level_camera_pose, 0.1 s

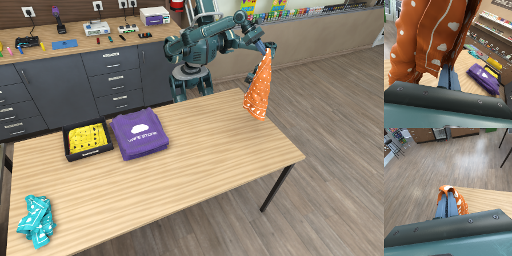R 396 549 1084, 63 59 -51, -67 6 -74, 3. L 390 821 1124, -46 18 -87, -88 -20 42, 2. Base. Camera 1102, 4 72 70, 100 -6 0
R599637521563559449433506426003 L597705531454518413412480542002 B500500500

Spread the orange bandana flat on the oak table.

R596638521560560448429511430000 L598705534453522414412486545000
